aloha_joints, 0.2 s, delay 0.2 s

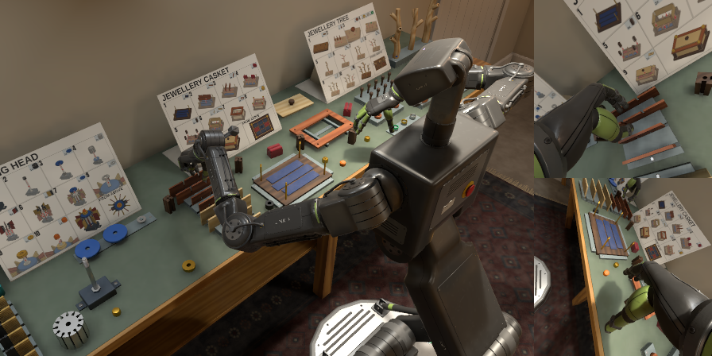R joints 49 88 -55 126 95 -49 -16, 372 -285 128, 1 0 -100, 65 76 1, 96, tips 15 -12 123, 21 106 124, 4 106 125, -13 107 122, -28 104 102. L joints 52 33 -37 80 35 -76 27, 633 263 91, 0 -1 -100, -100 -5 0, 31, tips 15 -24 125, 24 -70 125, 6 -70 125, -10 -40 66, -21 -39 60. Torso joints 395. Base. Camera -391 886 1125, 56 -50 -67, -67 -74 -1
[0.907, 0.570, -0.642, 1.391, 0.610, -1.328, 0.478, 0.32, 0.015, -0.024, 0.125, 0.024, -0.070, 0.125, 0.006, -0.070, 0.125, -0.010, -0.040, 0.066, -0.021, -0.039, 0.060, 0.848, 1.539, -0.963, 2.195, 1.652, -0.850, -0.284, 1.00, 0.015, -0.012, 0.123, 0.021, 0.106, 0.124, 0.004, 0.106, 0.125, -0.013, 0.107, 0.122, -0.028, 0.104, 0.102, 0.395, 0.000, 0.000, 0.000]

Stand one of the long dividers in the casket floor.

[0.903, 0.571, -0.640, 1.386, 0.610, -1.319, 0.474, 0.30, 0.015, -0.026, 0.125, 0.024, -0.068, 0.125, 0.006, -0.067, 0.125, -0.010, -0.040, 0.067, -0.021, -0.039, 0.060, 0.847, 1.538, -0.964, 2.196, 1.648, -0.848, -0.281, 1.00, 0.015, -0.012, 0.123, 0.021, 0.106, 0.124, 0.004, 0.106, 0.125, -0.013, 0.107, 0.122, -0.028, 0.104, 0.102, 0.395, 0.000, 0.000, 0.000]
